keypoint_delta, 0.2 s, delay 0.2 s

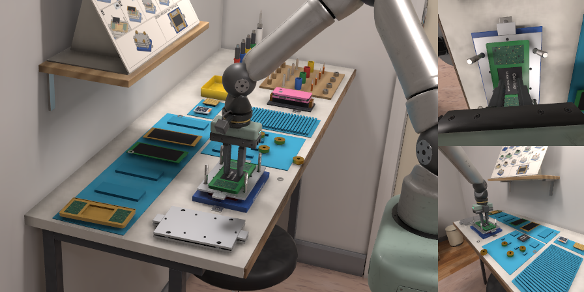R 74 789 1528, 0 100 0, -94 0 33, 21. Camera 839, 2 43 90, 100 -5 0

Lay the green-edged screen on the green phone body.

R500489500506500496494500504
